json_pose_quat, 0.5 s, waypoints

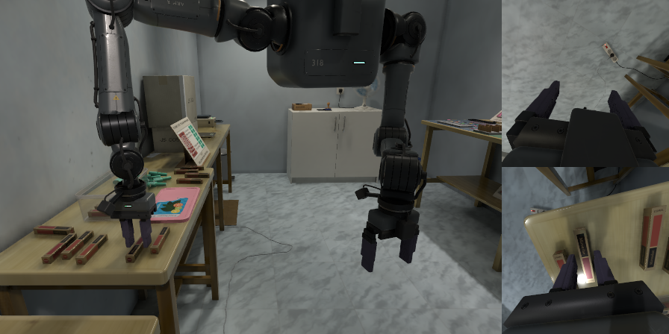R 151 -585 26, 0 0 -100, -32 -95 0, 33. L 390 -37 14, 0 0 -100, 0 -100 0, 94. Base. Camera 836 -485 408, -92 27 -29, 28 96 -1
{"right": {"position": [0.151, -0.585, 0.026], "rotation": [0.001, 0.987, -0.162, -0.002], "gripper": 0.033}, "left": {"position": [0.390, -0.037, 0.014], "rotation": [0.000, -1.000, 0.000, 0.000], "gripper": 0.094}, "base": [0.000, 0.000, 0.000]}

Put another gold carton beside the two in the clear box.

{"right": {"position": [0.151, -0.585, 0.021], "rotation": [0.001, 0.987, -0.162, 0.002], "gripper": 0.026}, "left": {"position": [0.390, -0.038, 0.014]}}
